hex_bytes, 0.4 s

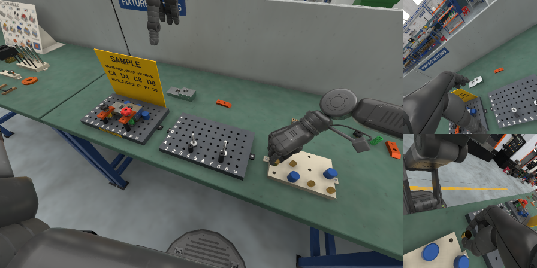R 240 457 262, 0 100 0, -96 0 -29, 6, tips 15 32 124, 16 61 126, 7 45 63, -10 42 56, -22 41 51. L -75 116 378, 0 100 0, -20 0 -98, 96, tips 15 12 123, 21 -106 124, 4 -106 125, -13 -107 122, -28 -104 102. Base. Head 12 50. Camera 545, 0 77 63, 100 0 0

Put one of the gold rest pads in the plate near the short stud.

49DAC2676802801899FFF8008008008008008008008008007F78207ED7F88137FB7F57F8804800800800000800800800800800800800800800800800800800800800800800800800800
